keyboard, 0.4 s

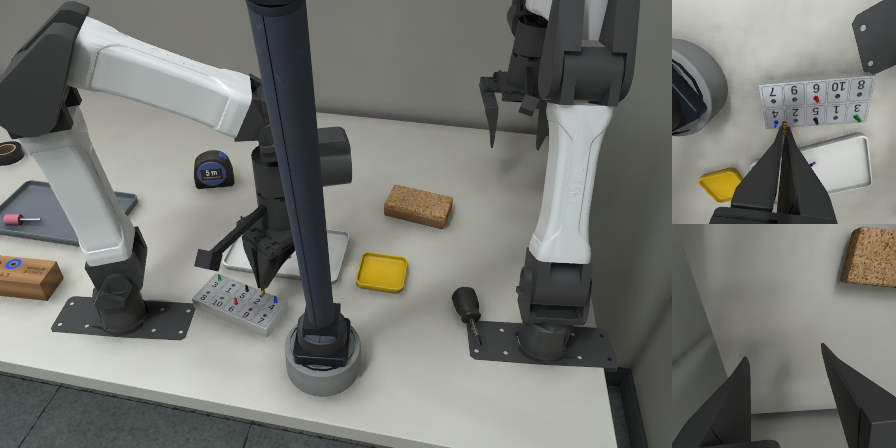R 307 525 840, -1 100 0, -100 -1 9, 75. L -106 579 561, 1 100 0, -73 0 69, 3. Camera 647, 0 64 76, 100 0 0

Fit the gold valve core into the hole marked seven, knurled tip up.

L> d3 f8 s19 x3
